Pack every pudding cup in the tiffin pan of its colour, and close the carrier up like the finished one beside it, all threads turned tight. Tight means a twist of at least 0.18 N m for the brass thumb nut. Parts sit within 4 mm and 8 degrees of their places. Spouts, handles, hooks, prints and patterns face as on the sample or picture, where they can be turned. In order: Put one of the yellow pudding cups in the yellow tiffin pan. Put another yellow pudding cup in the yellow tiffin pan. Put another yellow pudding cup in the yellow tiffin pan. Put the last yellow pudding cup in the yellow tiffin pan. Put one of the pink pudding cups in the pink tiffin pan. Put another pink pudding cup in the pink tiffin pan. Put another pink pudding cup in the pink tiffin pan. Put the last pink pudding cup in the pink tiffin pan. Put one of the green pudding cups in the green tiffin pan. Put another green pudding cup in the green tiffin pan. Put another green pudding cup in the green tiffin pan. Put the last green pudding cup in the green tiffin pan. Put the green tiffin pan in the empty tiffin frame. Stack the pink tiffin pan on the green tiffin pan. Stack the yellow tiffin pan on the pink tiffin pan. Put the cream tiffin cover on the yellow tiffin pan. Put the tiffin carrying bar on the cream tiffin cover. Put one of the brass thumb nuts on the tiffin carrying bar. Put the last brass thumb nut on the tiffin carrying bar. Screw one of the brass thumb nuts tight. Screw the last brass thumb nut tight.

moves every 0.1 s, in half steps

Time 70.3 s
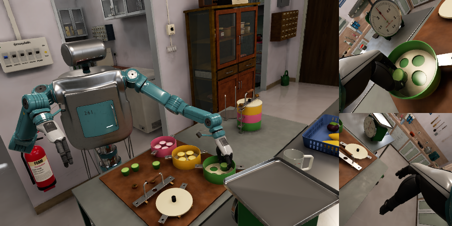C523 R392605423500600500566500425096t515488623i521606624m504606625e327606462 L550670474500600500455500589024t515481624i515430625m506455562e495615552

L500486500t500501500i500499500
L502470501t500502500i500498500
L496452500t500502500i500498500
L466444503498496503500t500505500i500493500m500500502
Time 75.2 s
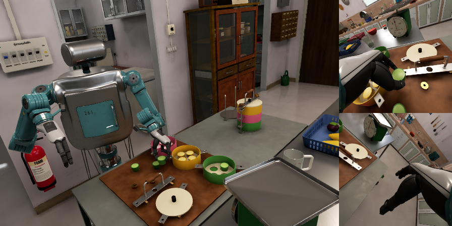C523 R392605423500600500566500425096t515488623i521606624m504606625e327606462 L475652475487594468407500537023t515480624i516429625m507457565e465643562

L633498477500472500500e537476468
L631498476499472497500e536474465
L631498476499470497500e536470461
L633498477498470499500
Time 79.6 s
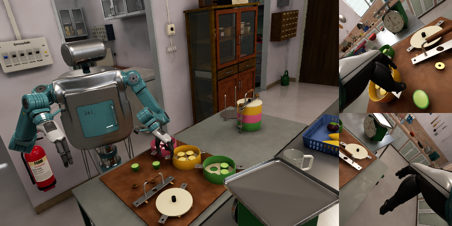C523 R392605423500600500566500425096t515488623i521606624m504606625e327606462 L476656488500600493414503551033t515487624i515420625m507456574e470642567

L416544526513526498500
L450548515509518500500
L480544507504508500500
L497528501
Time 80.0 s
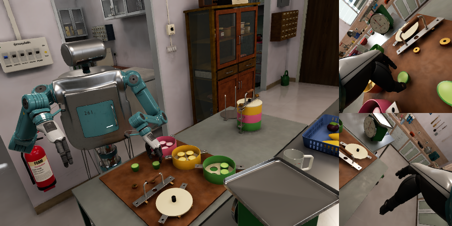C523 R392605423500600500566500425096t515488623i521606624m504606625e327606462 L464664492500600500422500562033t515487624i515420625m507456574e466644572

hold
hold
hold
L500512500t500495500i500505500
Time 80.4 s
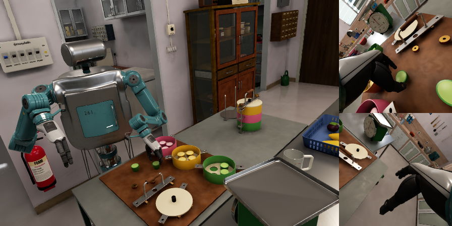C523 R392605423500600500566500425096t515488623i521606624m504606625e327606462 L464666492500600500422500562033t515486624i515420625m507456574e466644573

L500524500
L500526500i500505500
L500518500500502500500t500496500i500505500
L500510500t500496500i500505500
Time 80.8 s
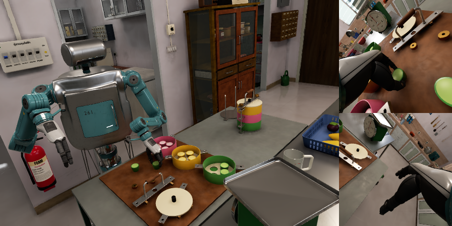C523 R392605423500600500566500425096t515488623i521606624m504606625e327606462 L464671492500600500422500563025t516481624i515427625m507456574e465644574

Li500505500
Lt499498500i500502500
L500496500t500495499i501506499m500500498e508496498
L500478500t500490498i501510498m500500497
L504454500500496500500m500500497
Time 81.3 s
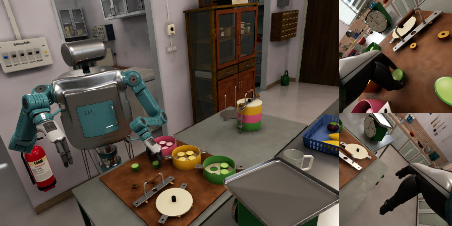C523 R392605423500600500566500425096t515488623i521606624m504606625e327606462 L464670492500600500422500563024t515481624i515428625m507456573e467644574

L518430497499484502500t501489498i501511498m500500497
L540418491499470502500m500500497
L574430483500456500500m500500497
L606456475501450498500m500500497e489494431
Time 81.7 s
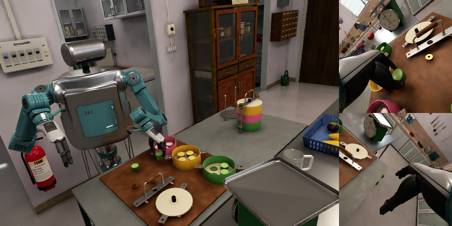C523 R392605423500600500566500425096t515488623i521606624m504606625e327606462 L473654490500600499411500546022t516480624i515428625m507456569e467642563

L623480474502448501500e487492437
L625494475502446501500m500500497e505480443
L628498474501446498500e524468442
L630500473499446497500m500500497e529462441
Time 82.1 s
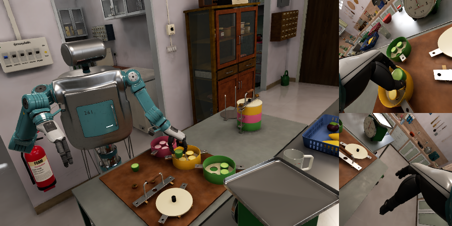C523 R392605423500600500566500425096t515488623i521606624m504606625e327606462 L499652484499600500400499509022t516480624i515428625m507456565e468638550

L630502473499446497500e531454437
L628502474499448497500
L617506477499452497500m500499499
L602510478499458497500
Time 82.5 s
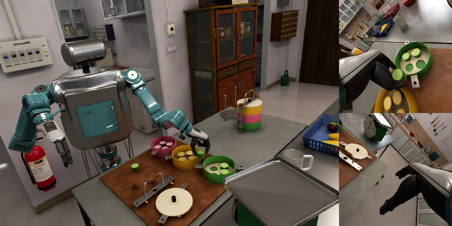C523 R392605423500600500566500425096t515488623i521606624m504606625e327606462 L523652480499600500403499475022t516480624i515428625m507456563e474627536

L573516484499468497500
L547520490499478497500
L523516497
hold
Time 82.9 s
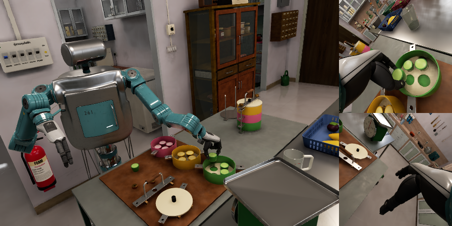C523 R392605423500600500566500425096t515488623i521606624m504606625e327606462 L536656477499600500411499455023t516480624i515428625m507455563e477618528

L502500501499500497500
hold
L501504498
L501524498
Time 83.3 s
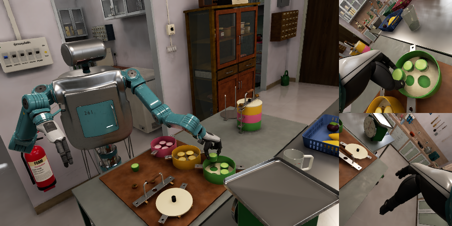C523 R392605423500600500566500425096t515488623i521606624m504606625e327606462 L537656477500600500411500455023t516480624i515428625m507455563e477618528

L503544499
L503554499
L501550498
L498540499
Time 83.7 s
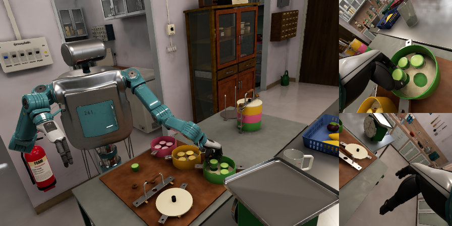C523 R392605423500600500566500425096t515488623i521606624m504606625e327606462 L537665477500600500411500455023t516480624i515428625m507455563e476619528

L500528500
L500514500
hold
hold
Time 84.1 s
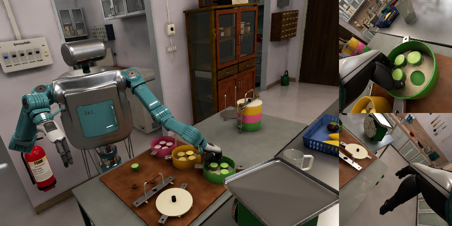C523 R392605423500600500566500425096t515488623i521606624m504606625e327606462 L537670476500600500411500455023t516480624i515428625m507455563e476619528

hold
L500498500t500495499i500506499
L500496500t501500500i500501500
L500492500t500501500i500499500
L500486500t500501500i500498500
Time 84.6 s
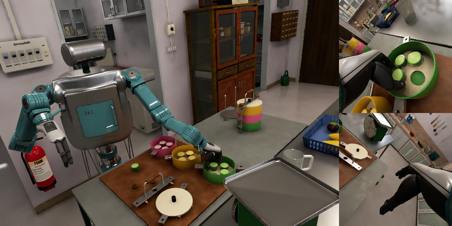C523 R392605423500600500566500425096t515488623i521606624m504606625e327606462 L537669476500600500411500455025t516481624i515427626m507455563e476619528

L500468500t499502500i500498500
L497448501500504500500t500503500i501497500
L473434503500518500500t500505500i501494500m500501504
L444430509500534500500t500504500i500494500m500502507
